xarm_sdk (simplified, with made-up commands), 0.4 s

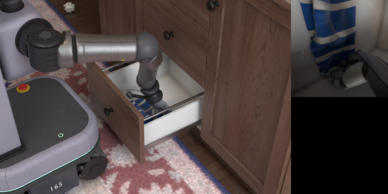R 423 -219 129, -43 -56 -71, 84 3 -54, 12, tips 13 22 105, 12 57 105, 6 36 63, -9 34 55. Camera -325 -1224 1402, 42 62 -66, 82 -58 -2
arm.set_servo_cartesian([423.1, -218.6, 128.7, -142.6, 27.2, 111.3])
arm.set_gripper_position(127)
arm.move_thumb(12.7, 21.9, 104.5)
arm.move_index(12.5, 57.0, 105.1)
arm.move_middle(5.6, 36.1, 62.6)
arm.move_ring(-8.7, 33.5, 55.2)

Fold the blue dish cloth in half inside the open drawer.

arm.set_servo_cartesian([419.2, -215.5, 147.9, -142.7, 25.8, 110.8])
arm.move_thumb(12.6, 22.3, 104.3)
arm.move_index(12.1, 56.8, 105.1)
arm.move_middle(5.6, 36.2, 62.7)
arm.move_ring(-8.8, 33.5, 55.2)
